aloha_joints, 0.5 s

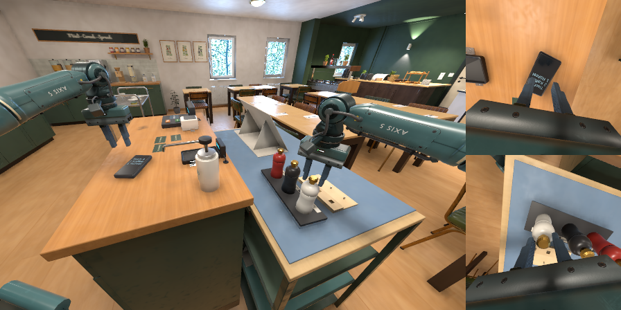R joints 100 29 -90 80 -82 96 -98, 528 -140 1010, 1 -1 -100, 49 87 -1, 35. L joints 118 58 -107 60 -81 103 -156, 504 500 1074, 1 -1 -100, -41 91 -1, 34. Torso joints 358. Base. Camera 117 19 1310, 84 18 -51, 21 -98 0
[2.055, 1.019, -1.869, 1.042, -1.405, 1.790, -2.717, 0.31, 1.751, 0.500, -1.577, 1.399, -1.438, 1.681, -1.719, 0.32, 0.358, 0.000, 0.000, 0.000]

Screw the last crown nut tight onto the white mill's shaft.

[2.055, 1.019, -1.869, 1.042, -1.405, 1.790, -2.716, 0.31, 1.752, 0.500, -1.577, 1.400, -1.438, 1.681, -1.720, 0.00, 0.358, 0.000, 0.000, 0.000]
